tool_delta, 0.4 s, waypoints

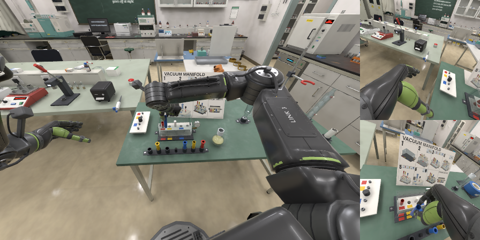R -68 368 431, -23 96 14, 54 1 84, 3, tips 15 33 124, 16 59 125, 7 44 67, -9 41 59, -21 41 54. L -385 354 321, 50 70 50, 70 0 -71, 96, tips 15 12 123, 21 -106 124, 4 -106 125, -13 -107 122, -28 -104 102. Base. Head -19 42. Camera 553, 0 67 74, 100 0 0

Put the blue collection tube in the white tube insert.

R475598494488499544497t501506498i500495499m500500500r500500500l500500500 L500500500500500500500t500500500i500500500m500500500 B500500500
